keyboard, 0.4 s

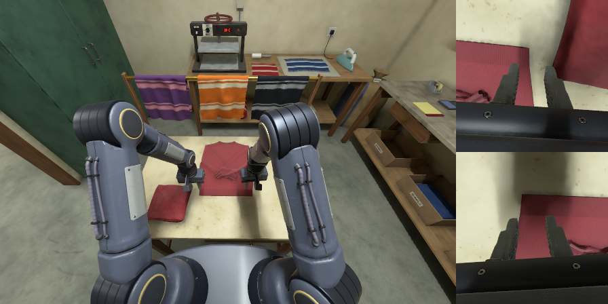R 108 719 396, -2 100 0, -99 -2 -13, 33. L -154 724 392, 5 100 0, -100 5 1, 30. Base. Head 0 50. Camera 1599, 0 77 64, 100 0 0

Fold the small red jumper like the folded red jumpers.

R> d8 f19 s3 e7 j2 x3 L> d12 f16 w1 j1
